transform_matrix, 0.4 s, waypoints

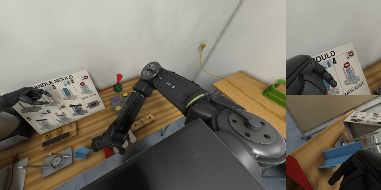R 303 118 80, 37 1 -93, -4 100 0, 8, tips 13 25 104, 13 54 105, 5 37 62, -8 34 55, -18 32 50. L 536 243 293, -6 -57 -82, -98 21 -7, 16, tips 13 -19 105, 13 -60 106, 5 -36 62, -9 -33 56, -18 -33 50. Base. Head -27 54. Camera 119 -32 654, 53 -28 -81, -46 -89 0
right matrix: -0.929 -0.042 0.369 0.303 -0.039 0.999 0.015 0.118 -0.369 -0.001 -0.930 0.080; gripper: 0.008; thumb: 0.013 0.025 0.104; index: 0.013 0.054 0.105; middle: 0.005 0.037 0.062; ring: -0.008 0.034 0.055; little: -0.018 0.032 0.050
left matrix: -0.213 -0.975 -0.061 0.536 -0.794 0.209 -0.571 0.243 0.570 -0.073 -0.819 0.293; gripper: 0.016; thumb: 0.013 -0.019 0.105; index: 0.013 -0.060 0.106; middle: 0.005 -0.036 0.062; ring: -0.009 -0.033 0.056; little: -0.018 -0.033 0.050
base: 0.000 0.000 0.000
head: -0.480 0.935

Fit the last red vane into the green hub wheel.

right matrix: -0.929 -0.040 0.367 0.313 -0.037 0.999 0.016 0.119 -0.368 0.002 -0.930 0.059; middle: 0.005 0.037 0.061
left matrix: -0.213 -0.975 -0.061 0.536 -0.794 0.209 -0.571 0.243 0.569 -0.073 -0.819 0.293; thumb: 0.014 -0.019 0.105; index: 0.012 -0.059 0.106; little: -0.018 -0.032 0.050
